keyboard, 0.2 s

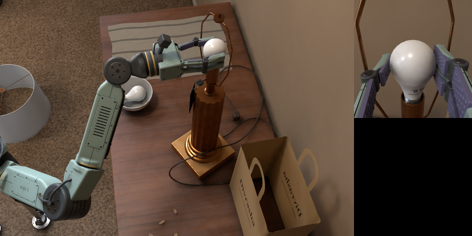R 94 780 685, 97 -1 25, 25 0 -97, 56. Camera 1338, 0 85 53, 100 0 0

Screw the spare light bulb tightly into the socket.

> w1 x4
